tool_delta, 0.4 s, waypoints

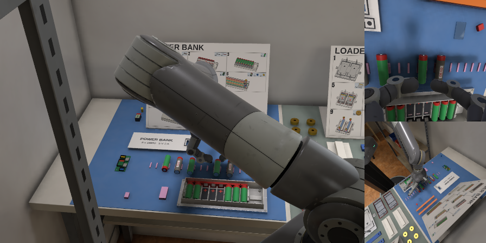R 62 814 960, 17 98 -2, 98 -17 -14, 19, tips 0 -23 158, 30 124 157, 0 19 160, -30 124 157. Base. Camera 860, -3 57 82, 100 5 0

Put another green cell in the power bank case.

R500500502500500501498t500501499i500500500m500500501r500500500 B500500500
